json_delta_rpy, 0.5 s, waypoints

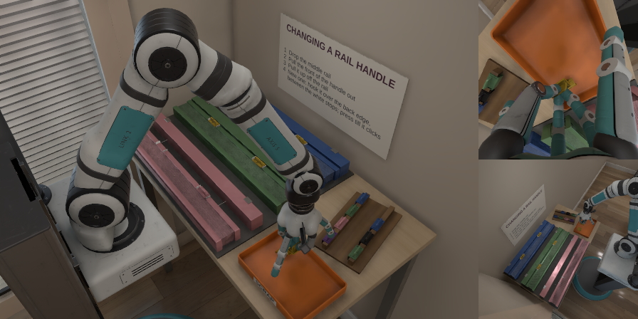R 439 -199 37, 0 0 -100, -1 100 0, 0, tips 0 -7 145, 100 -32 140, 7 6 147, -4 6 147, -89 -29 145. Base. Camera -37 -654 942, 41 60 -68, 81 -58 -3

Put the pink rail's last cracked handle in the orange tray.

{"arm": {"position": {"x": -0.1, "y": 1.2, "z": -46.6}, "rotation": {"roll": 0.1, "pitch": 0.3, "yaw": 0.0}, "grip": 0.21, "thumb": {"thumb_x": 0.0, "thumb_y": 29.1, "thumb_z": -24.0}, "index": {"index_x": 0.0, "index_y": 0.1, "index_z": 0.1}, "middle": {"middle_x": -17.3, "middle_y": -25.0, "middle_z": -24.0}, "ring": {"ring_x": 22.7, "ring_y": -30.0, "ring_z": -35.8}, "little": {"little_x": 0.2, "little_y": 0.1, "little_z": 0.1}}, "base": {"forward": -0.2, "left": 0.1, "turn_left": 0.0}}
